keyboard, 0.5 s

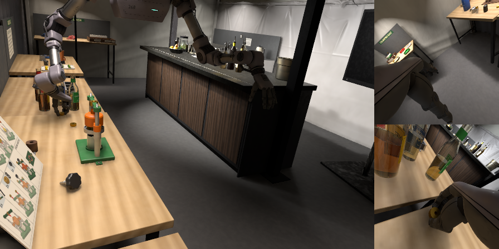R -637 532 1415, 0 100 -1, 40 1 92, 23, tips 14 25 124, 22 64 125, 5 63 125, -11 40 61, -27 38 55. L 380 316 1253, 0 100 0, -45 0 89, 96, tips 15 12 123, 26 -105 124, 5 -106 125, -16 -106 122, -40 -102 103. Base. Camera 548, 4 35 94, 99 -11 0

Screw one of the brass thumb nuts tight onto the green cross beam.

R> d21 r33 s21 x15 thumb 0 2 -1 index -1 -1 -1 middle 0 -1 -1 ring 0 1 -3 little 0 2 -3
